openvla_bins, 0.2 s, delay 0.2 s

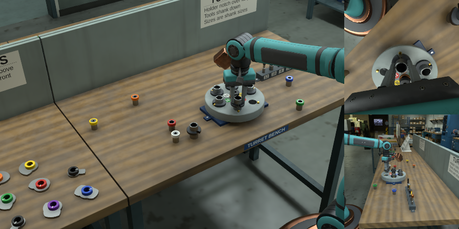R 250 -60 1787, 3 81 59, -99 9 -7, 31. Base. Camera 1102, -3 -81 -59

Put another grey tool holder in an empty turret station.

128 130 130 128 128 128 0 128 128 128
